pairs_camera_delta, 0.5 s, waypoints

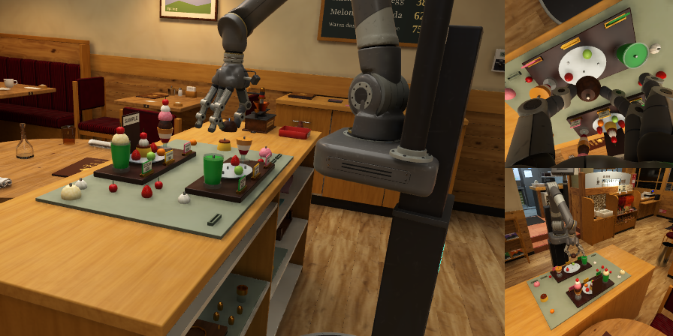R -71 -142 1306, -8 96 28, -69 15 -71, 39, tips 0 -33 176, 30 96 176, 0 29 178, -30 95 176. Base. Camera 444, 7 -96 -29

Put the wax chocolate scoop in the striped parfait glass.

position x=+27 y=-30 z=+145 rotation rx=+0.3 ry=+2.8 rz=+0.7 grip=-15 thumb thumb_x=+0 thumb_y=+10 thumb_z=-3 index index_x=+0 index_y=+0 index_z=+0 middle middle_x=+0 middle_y=-15 middle_z=-4 | base forward=+0 left=+0 turn_left=+0.0
